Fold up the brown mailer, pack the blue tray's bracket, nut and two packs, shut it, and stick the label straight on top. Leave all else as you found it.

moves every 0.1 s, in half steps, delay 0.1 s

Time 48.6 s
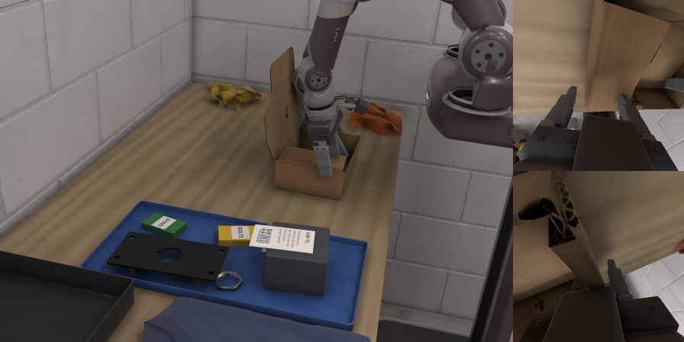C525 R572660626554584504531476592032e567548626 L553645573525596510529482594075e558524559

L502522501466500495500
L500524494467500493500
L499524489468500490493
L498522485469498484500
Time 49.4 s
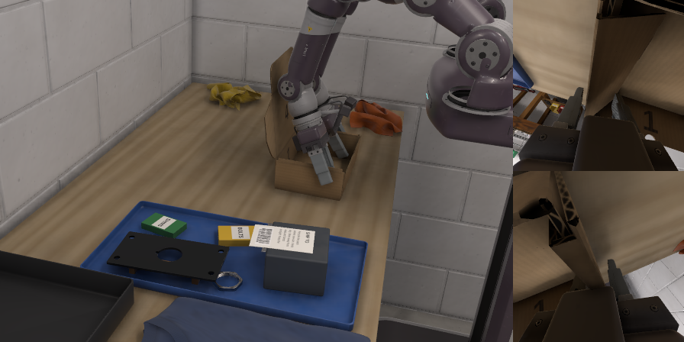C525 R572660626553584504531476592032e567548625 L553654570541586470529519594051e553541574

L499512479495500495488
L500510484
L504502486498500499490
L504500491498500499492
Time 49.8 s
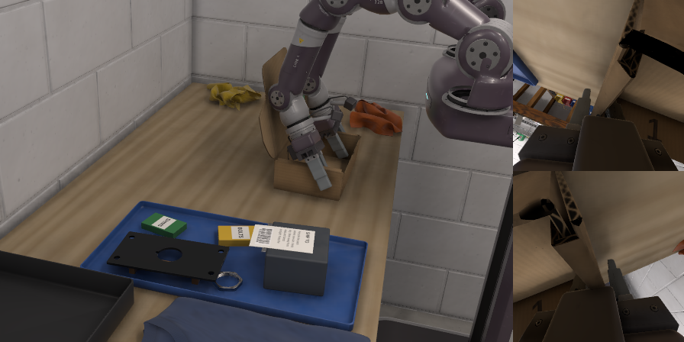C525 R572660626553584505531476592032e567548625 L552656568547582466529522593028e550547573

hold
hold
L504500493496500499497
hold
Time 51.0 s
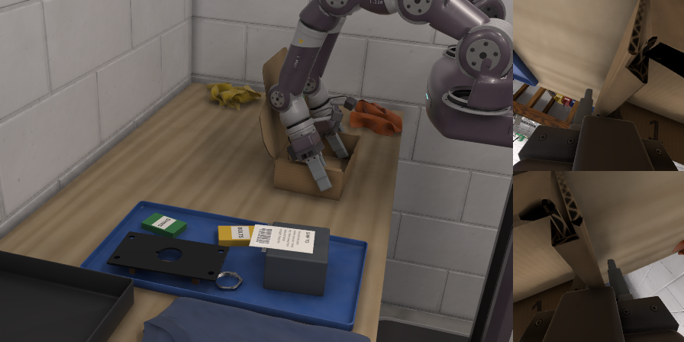C525 R572660626553584505530476592032e567548625 L552656567546582466528523593022e550547573

L504514493
L504522491
L503530490
L503534488496500499508
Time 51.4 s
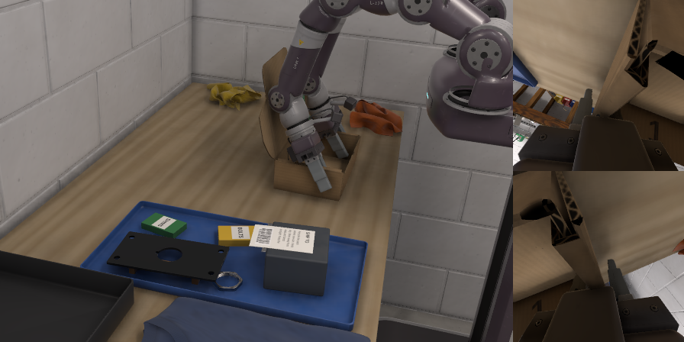C525 R572660626553584505530476592032e567548625 L552657567546582466528522593023e550548573

L505530489
L507524489496498493508
hold
hold
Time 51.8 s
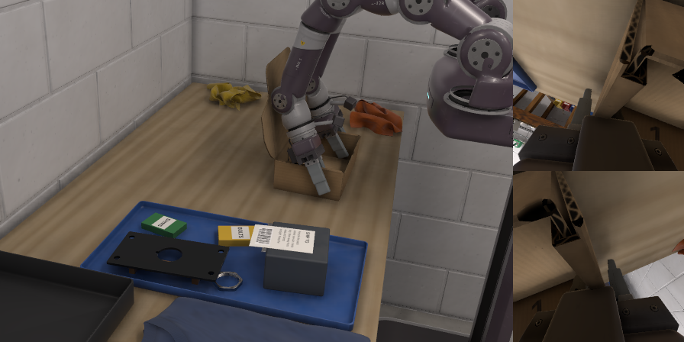C525 R572660626554584505530475592032e567548625 L551659567542584466529523593025e550548573

hold
hold
hold
hold
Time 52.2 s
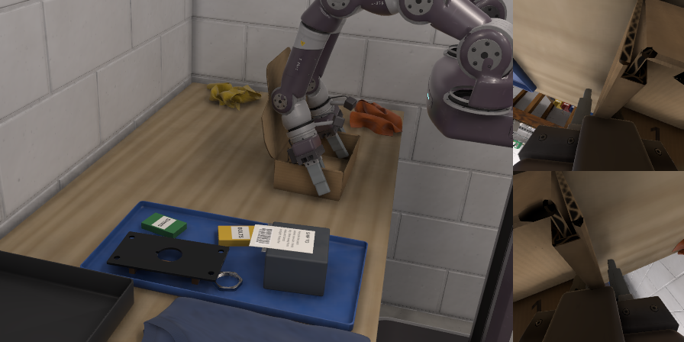C525 R572660626554584505530476592032e567548625 L551659567542584466529523593025e550548573

hold
L509520490495496488510
L509522490495496488507
hold
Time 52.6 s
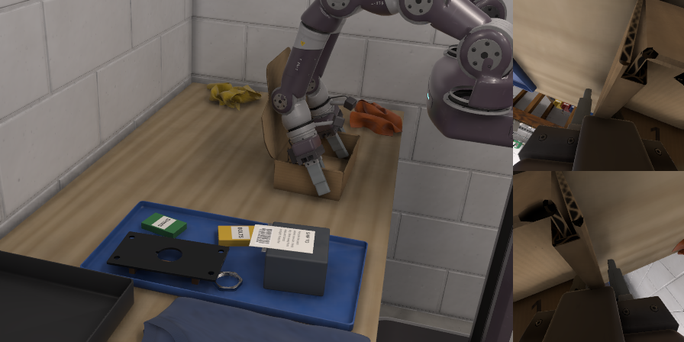C525 R572660626554584505530476592032e567548625 L551659567542584467528523593034e550548573

R510512501495502488514 L511516490495498486514
R510500501 L512500493
R508484500494500490518 L512480495495498486506
R504456501493498504500 L509452498507498496500
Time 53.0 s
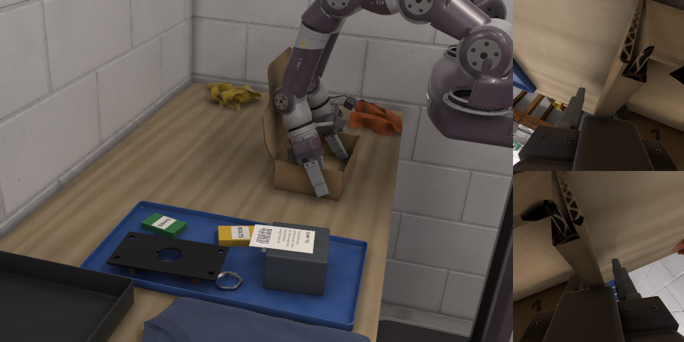C525 R572660626554584505530476592046e567548625 L551659567541585466529523593046e550547573

R500430500491498520508 L504428501520500509505
R501418498488496530500 L502418501527504517500
R499422498488496530500 L495422497528508520490
R496440499492496525500 L480440474528522518500
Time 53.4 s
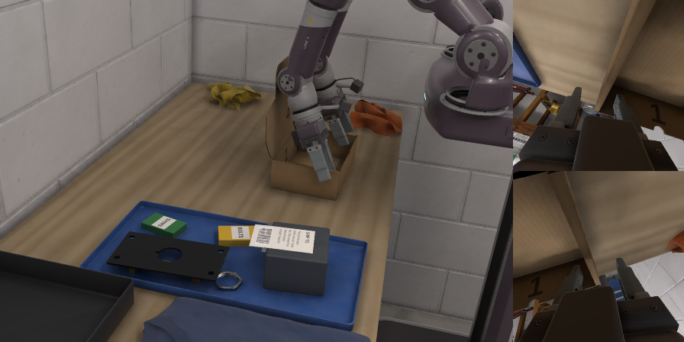C525 R571648626544590501530485594060e573532627 L551647567536590475529515595057e555531569

R494462500496498515500 L466462448527536517473
R496482499498500508500 L457484427523546516500
L451496417521552516484
R503498505 L450500415519556515500
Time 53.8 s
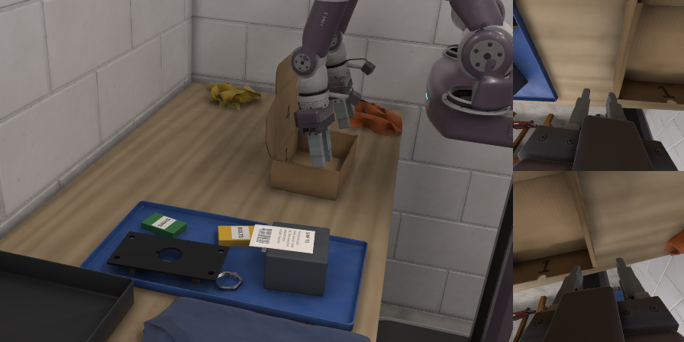C525 R570639626531595497530493595060e580520628 L545638558519597487549502587030e559518556

R507498514500500500492 L449500419517558515486
R513496538501498504500 L440500427517560515500
R518494565502498509486 L433500439515562514500
R526490600500498515500 L429500463510560509500
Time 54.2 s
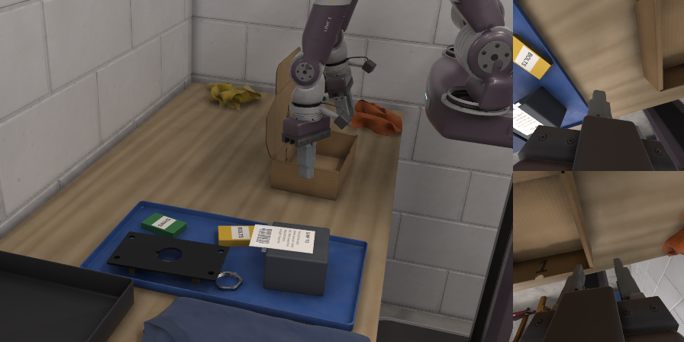C525 R571638630530595498529493595052e581519631 L533638541506600496580498560000e557517541

R531486626502498517487 L427500487503554505500
R536486640503498519500 L428500506499548502500
R537484644503498519487 L431500511499546502500
R538484642504498517500 L433502512499544502500
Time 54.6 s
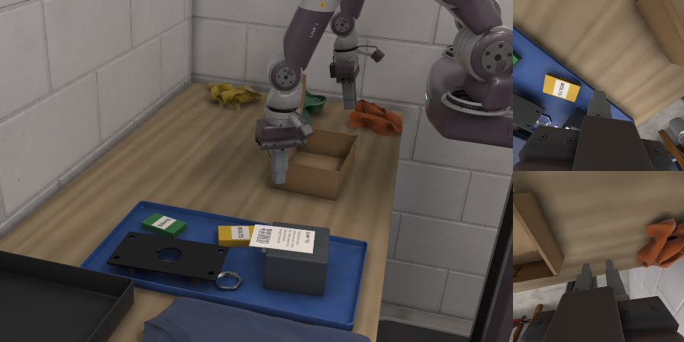C525 R576636653519598498529497596026e590514647 L518638536501600500597499525000e553521537

R538482642504498517487 L435502512499544502500
R538484640506498518500 L435500512499542502500
R534484633506498518500 L437498511501540502500
R523490587 L461500506502526501500
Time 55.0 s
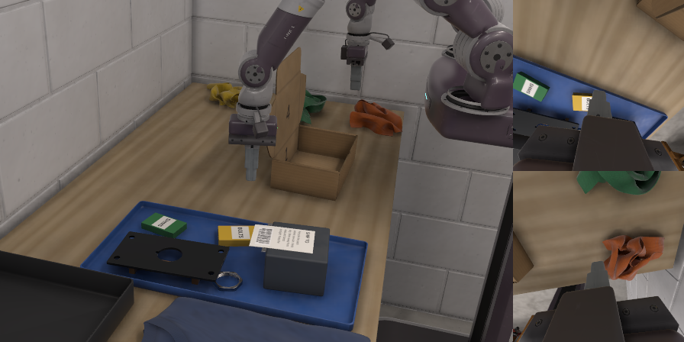C525 R583632682505600499528500596000e602511665 L504638539501600499600499493000e548527538

R512494534 L487500503
L499500498499500502500
R502498499502500501500
L502500499
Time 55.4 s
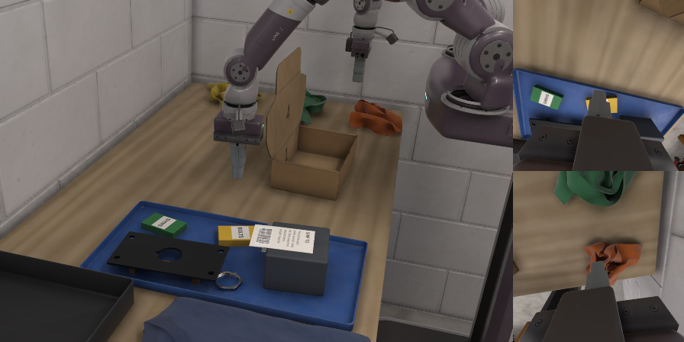C525 R586631693501600500528500596000e607511670 L499638540501600500598499482000e546530539

hold
hold
hold
R501498498 L503498497
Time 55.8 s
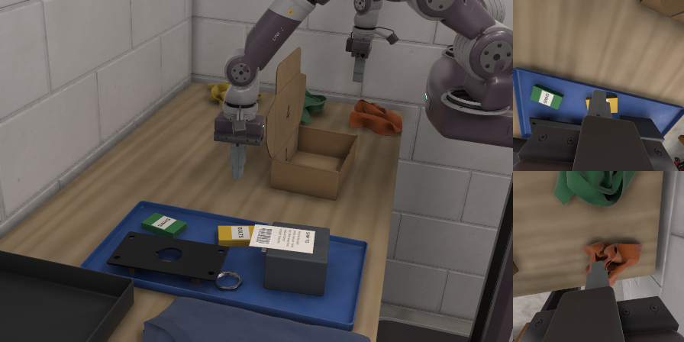C525 R586631694500600500528500596000e607511670 L499638540500600499598500482000e546530539

hold
hold
hold
B501503500
B502512499
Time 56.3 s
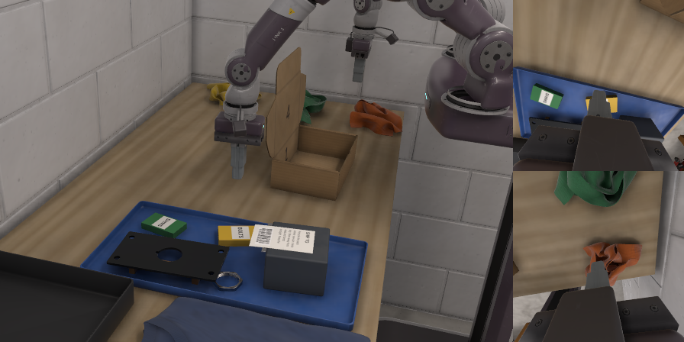C525 R586631694500600500527500596000e607511670 L499638540500600499598500482000e546530539

B505525498
L500502492 B507538498
B510549497
B511557497
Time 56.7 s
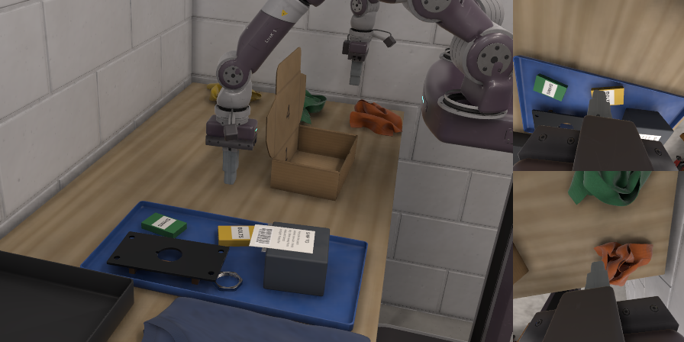C525 R581631684500600500528500596000e603511661 L494638530500600499598500481000e542530530

B512562496
B512564496
B512563496
B512559497
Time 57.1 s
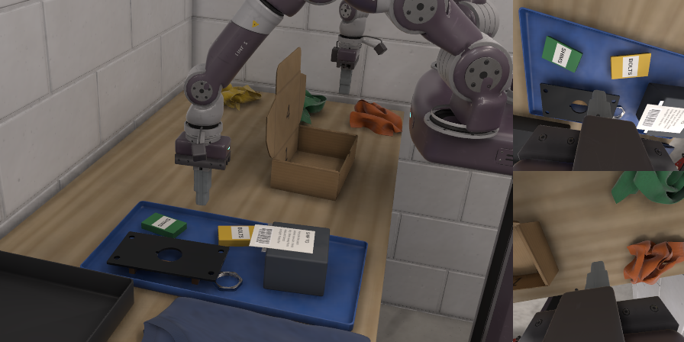C525 R570631660500600500529500596000e592511639 L481638508500600499598500480000e530530509

B511551497
B508541497
B505530498
B503516499
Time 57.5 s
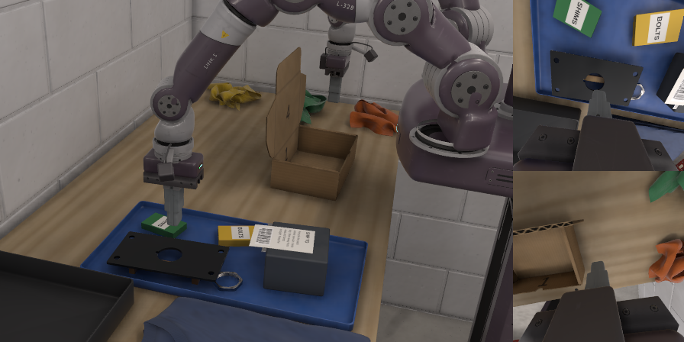C525 R561631642501600501530499595000e583511620 L471638490501600500598499480000e519530490

hold
hold
hold
hold
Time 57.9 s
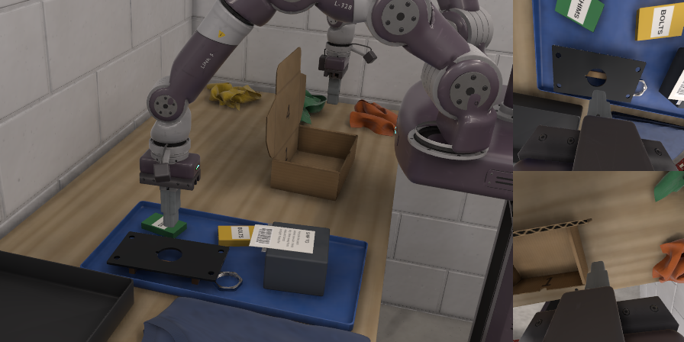C525 R561631641500600500530500595000e581511617 L470638490500600499598500479000e517529487

hold
R507496531500502500500 L498534501
R513496563500506500500 L496568507502498501500
R512498557 L496582509
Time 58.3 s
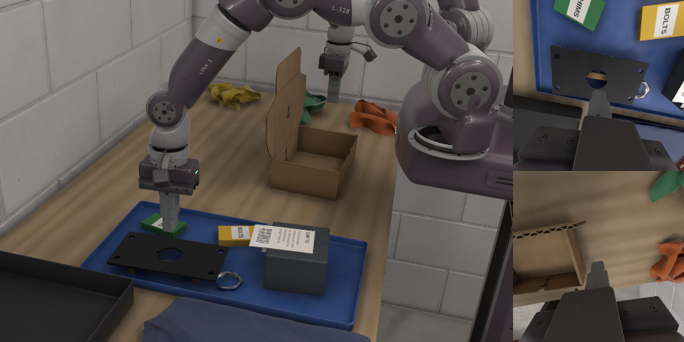C525 R561631645500600500531500595000e581512618 L470643489501600500598499480000e516531487

R507498531 L498574506
L500556500
L501534496
R502498499 L502516499
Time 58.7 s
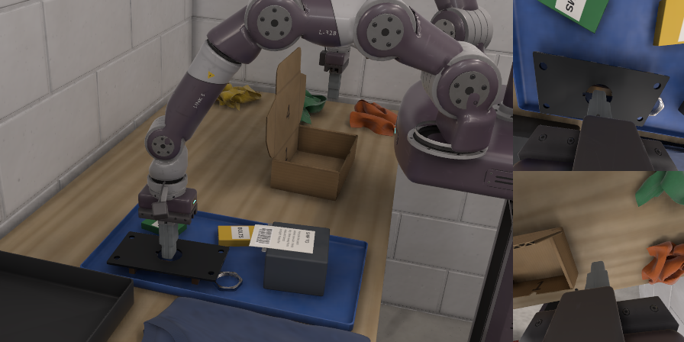C525 R562631651500600500532500595000e583513621 L469656490501600500598499480000e512544487

L502506501499500502523
hold
hold
hold
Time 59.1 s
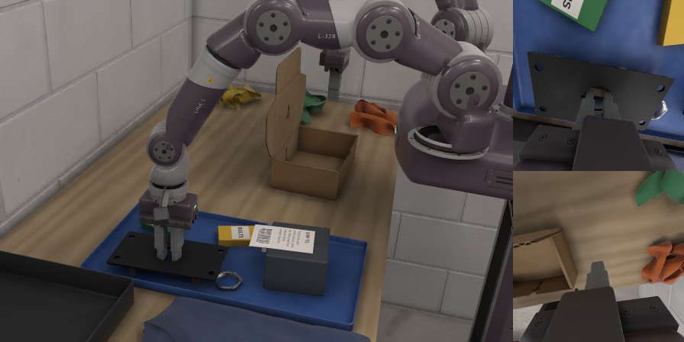C525 R562631651500600500532500595000e583513621 L469658490500600500598500480018e511546488

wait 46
L502498499500500500513
L502494499
L502488499
L500476500
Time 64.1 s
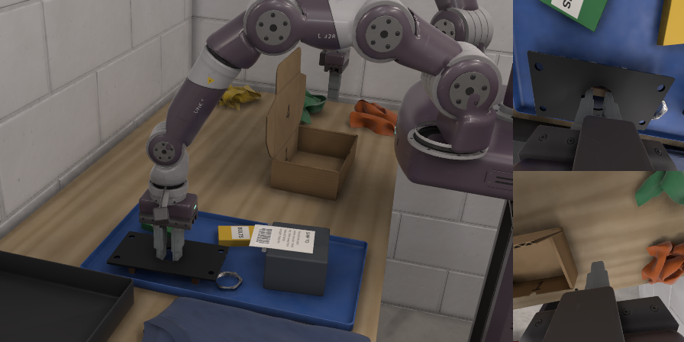C525 R562631651500600500532500595000e583514621 L469658490500600500598500480020e511545488

L500462500
L502444501
L502428499
L500420500
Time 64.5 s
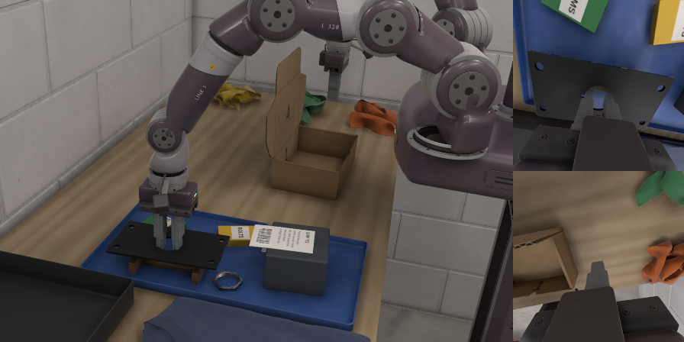C525 R562631651500600500532500595000e583513621 L469650490500600500598500480020e513540488

L500424500
L500448500
hold
hold
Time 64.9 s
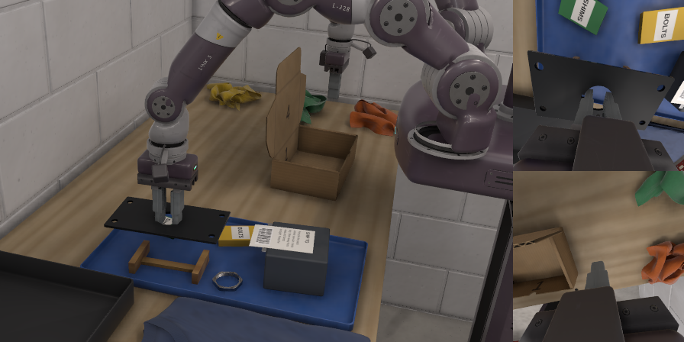C525 R562631651500600500532500595000e583513621 L469639490500600500598500480020e516531487

hold
R502498499
hold
R504498499
R506496500
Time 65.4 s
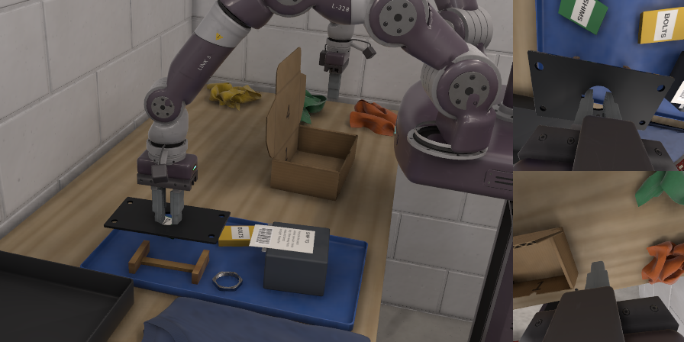C525 R562631651500600500532500595000e583513621 L469639490500600500598500480020e516531487

hold
hold
hold
hold
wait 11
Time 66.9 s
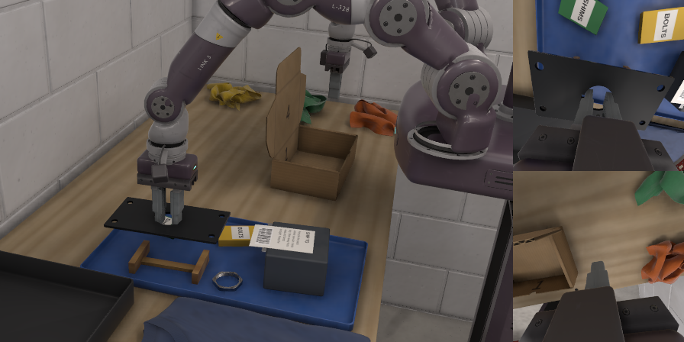C525 R563631651500600500532500595000e583513621 L469639490500600500598500480020e516531487

hold
hold
hold
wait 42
L529492516500480500500
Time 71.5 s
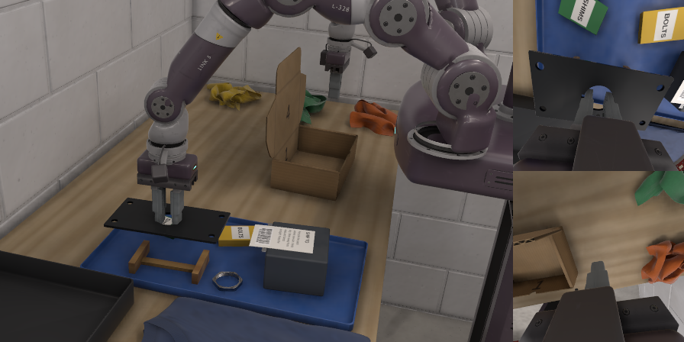C525 R563631651500600500532500595000e583513621 L469639490500600500598500480020e516531487

L557492535500460500500
L571492545500452500500
L571492545500452500500
L569494545500452500500
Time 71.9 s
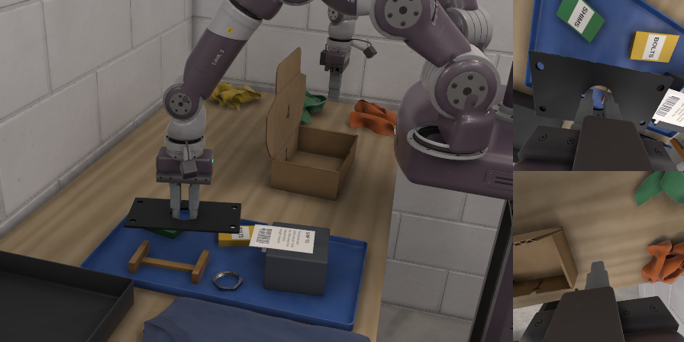C525 R563631651500600500532500595000e583513621 L477639496500600500600500503020e520526491

L569494543500452500500
L568494542501452498500
L569494543502452499500
L569494545502452501500
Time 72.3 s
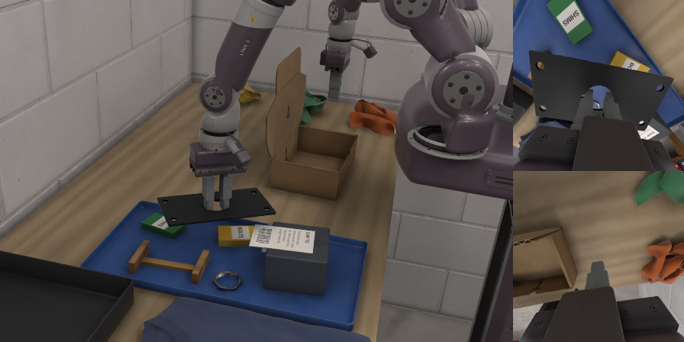C525 R563631651500600500532500595000e583513621 L491639506500600500593501538020e525521498

L568494542500452500500
L568494542501452498500
L569494545501452498500
L570494549499452498500
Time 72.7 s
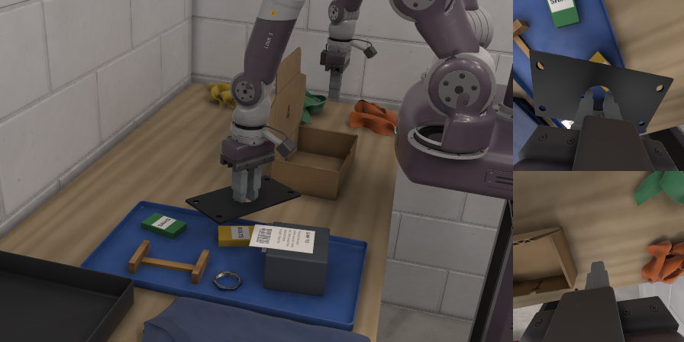C525 R563631651500600500532500595000e583513621 L505639515499600500574501568020e531517505

L572494556499452498500
L572494566499454498500
L568494580500460500500
L561494592502470501500
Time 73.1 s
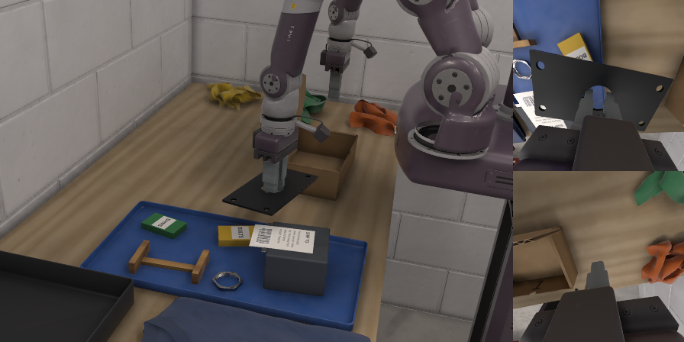C525 R563631651500600500532500595000e583513621 L520638527501600499546501589020e539516515

L551494600502482501500
L541494604502492501500
L534494606
L532492609
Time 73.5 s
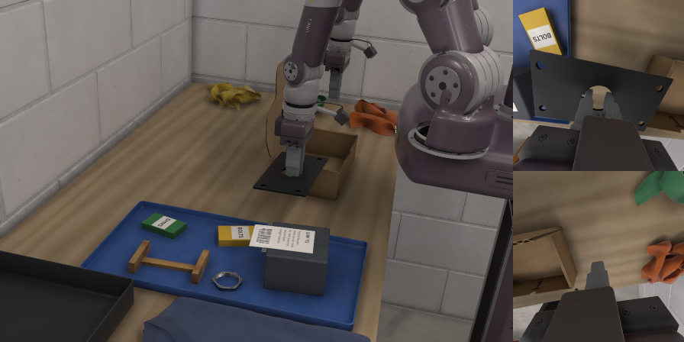C525 R563631651500600500532500595000e583513621 L530638547500600499531501595021e548517528

L532492609
L532494609
L531494611
L531492611
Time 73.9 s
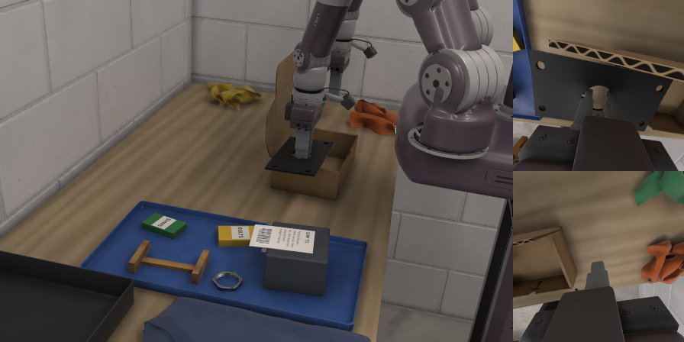C525 R563631651500600500532500595000e583513621 L537638570500600499531501595021e555521539

L532494609
L529504603
L526520591
L518548558
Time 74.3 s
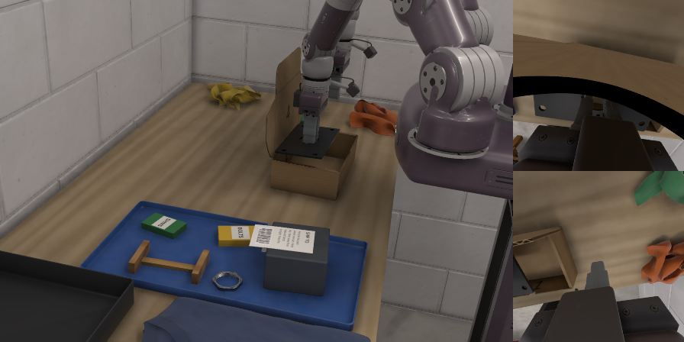C525 R563631651500600500532500595000e583513621 L543639593500600499531501595021e560530549

L508574525
R501498496 L501588502502500501500
L501584498
L501562496
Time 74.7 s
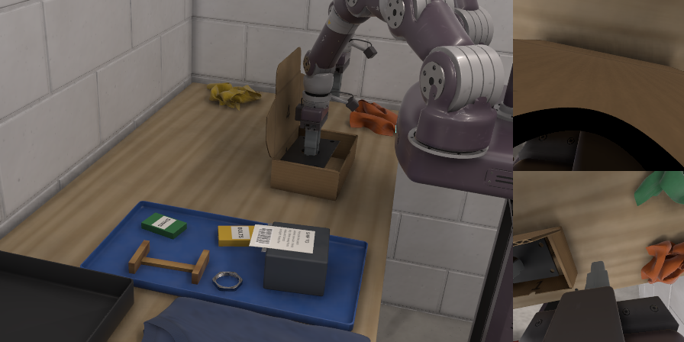C525 R563631651500600500532500595000e583513621 L546653601501600499531501595021e561545555

L501534498
L501512498
L501502498502500501490
L501500498500500500490
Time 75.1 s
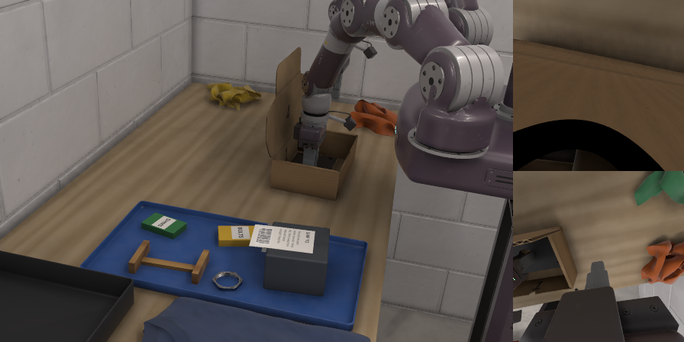C525 R563631651500600500532500595000e583513621 L546663601500600500531500595020e560554557

hold
L501502496
hold
L501500496
L501490496
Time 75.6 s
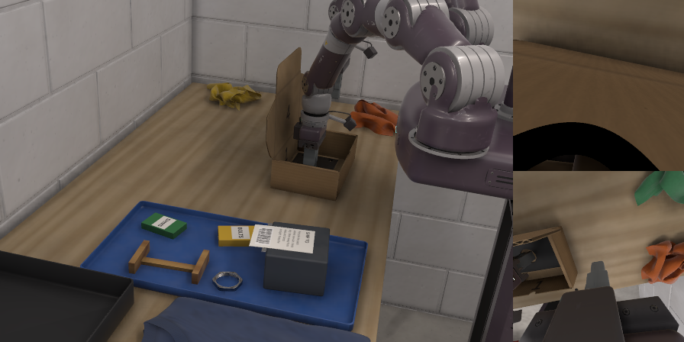C525 R563631651500600500532500595000e583513621 L546663601500600500531500595010e560554557

L501450496500500500503
L501406496
L499384489
L495390472500498500513
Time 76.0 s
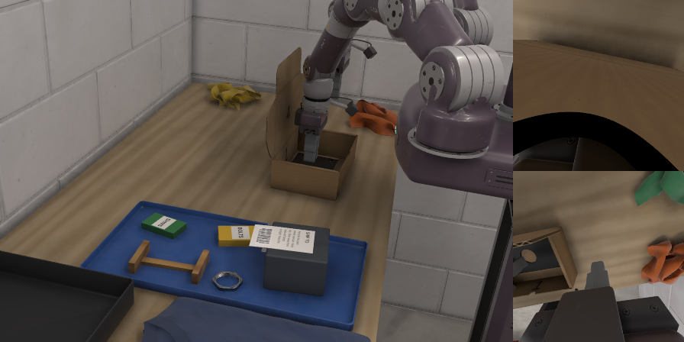C525 R563631651500600500532500595000e583513621 L545651601500600501531499595013e561545555

L483426431500496500500
L471466389498492499511
L466492367498490499500
L465498363498490499512
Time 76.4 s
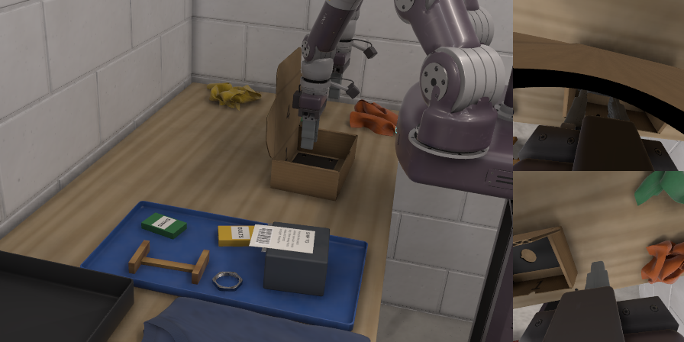C525 R563631651500600500532500595000e583513621 L541638585500600501527499596037e559527546

L468498361498490499500
L468498361498490499510
Re501500498 L467498363498492501500e457470441
L463498362498492499508
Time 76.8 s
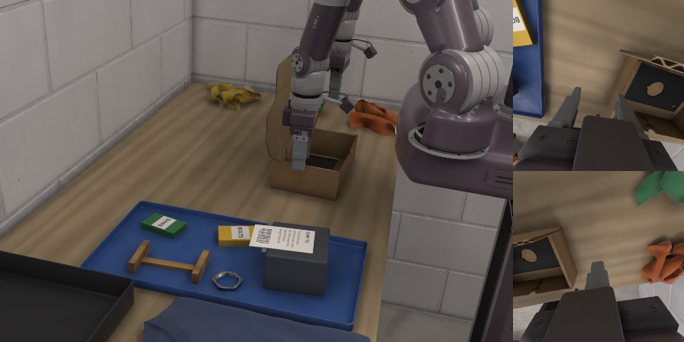C525 R563631651500600500532500595000e583513621 L533638557500600501520499598059e552519533

L458498365495490497500
L454500366493490494500
L449498371493490494500
L444498372497490495500
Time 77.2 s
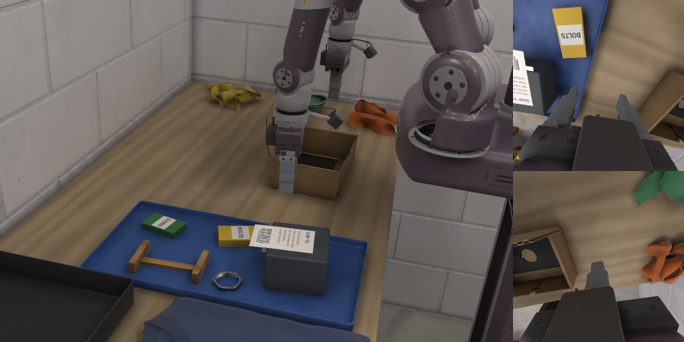C525 R563631651500600500532500595000e583513621 L524638530503600499514500599067e542515519

L442500373498490499500
L440500373499490504500
L438500374500488506500
L436500374500488508500
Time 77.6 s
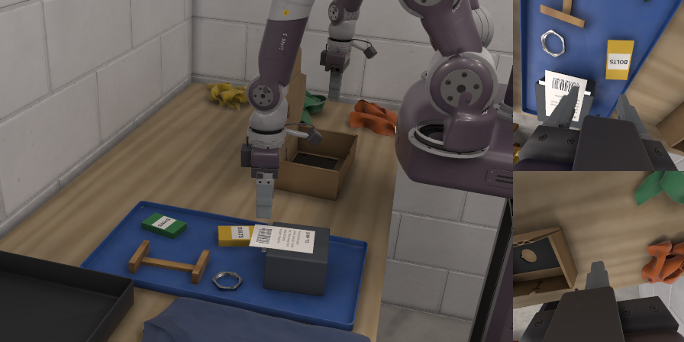C525 R563631651500600500532500595000e583513621 L511638504503600500507500600067e532515501

L436500374498490506500
L441500384497492503500
L462498424498494501500
L486498467
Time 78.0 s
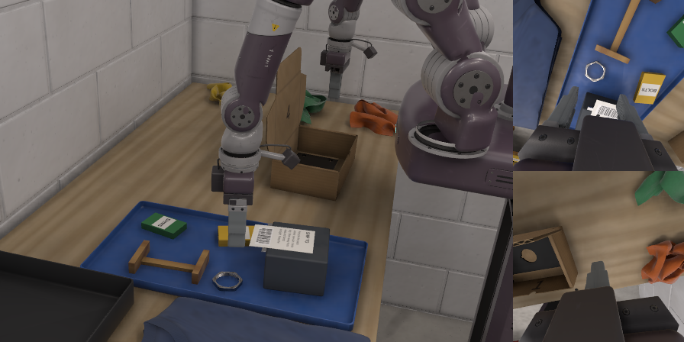C525 R563631651500600500532500595000e583513621 L498638480500600501499499600067e528517482

hold
hold
hold
hold
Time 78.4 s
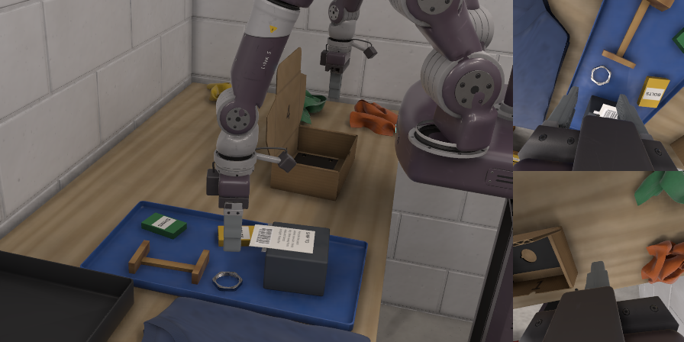C525 R563631651500600500532500595000e583513621 L498638479500600500499500600067e527518480

L497546503
L496590507
L497606505
L498594501
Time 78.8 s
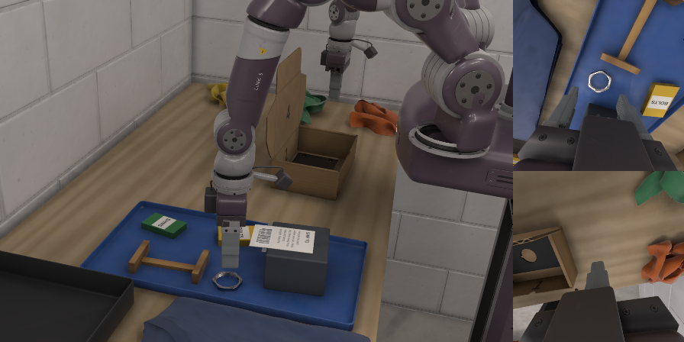C525 R563631651500600500532500595000e583513621 L497650480501600500499500600067e522525480

L502566501
L504538501
L504516499
L501506498
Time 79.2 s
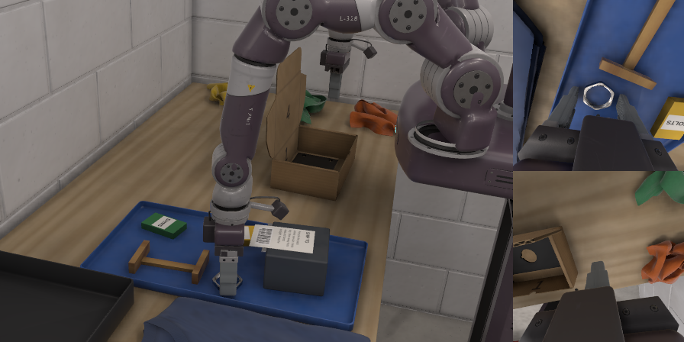C525 R563631651500600500532500595000e583513621 L497662480501600500499500600067e517538480

hold
hold
L502498501501500502472
hold
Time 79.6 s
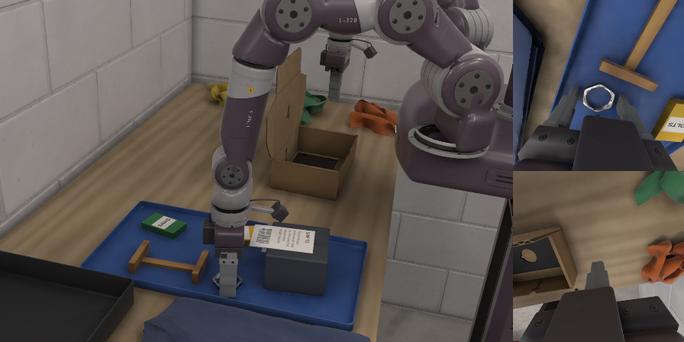C525 R563631651500600500532500595000e583513621 L497663480500600500499500600067e517539480

L502498499500500500500
hold
L500496500
L500486500
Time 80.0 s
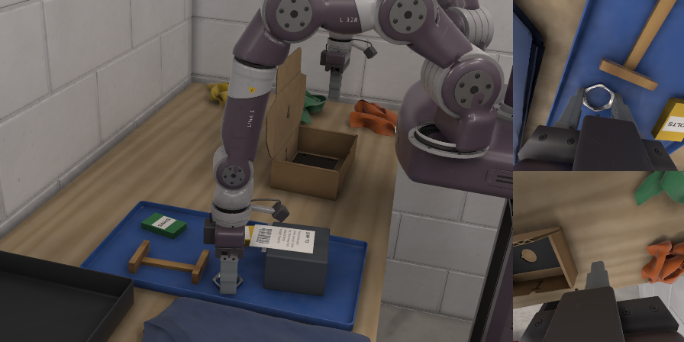C525 R563631651500600500532500595000e583513621 L497663480500600500499500600049e517539480

L502470499
L502440499
L502412499
L500396500
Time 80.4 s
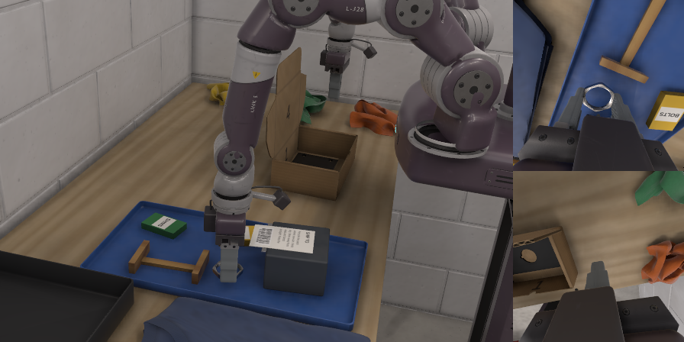C525 R563631651500600500532500595000e583513621 L497654480499600500499500600049e519533480

L502402501
L501438498
L501476498
hold
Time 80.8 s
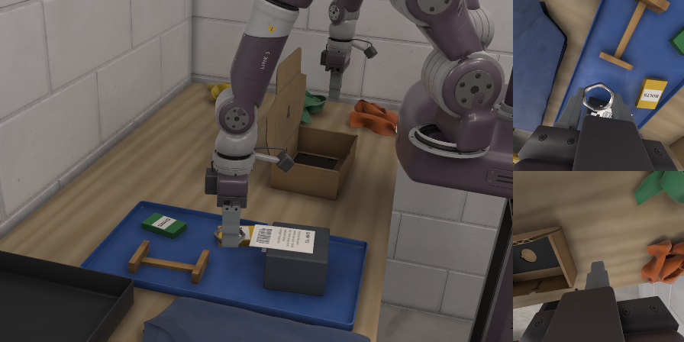C525 R563631651500600500532500595000e583513621 L497638480499600500499500600049e527518481

hold
L532498545500504500500
L561498592500508500500
L576496615499512498500
